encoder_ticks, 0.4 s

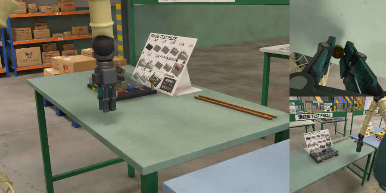R joints 145 12 -4 137 -50 -10 51, 491 -288 74, 0 0 -100, -20 -98 0, 21. Torso joints 681. Base. Camera -302 -1289 466, 68 68 -27, 70 -71 -3
3699,2187,2005,3611,1479,1931,2629,21,681,0,0,2048

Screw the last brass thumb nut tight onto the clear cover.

3674,2215,2168,3551,1401,1800,2482,0,680,0,0,2048
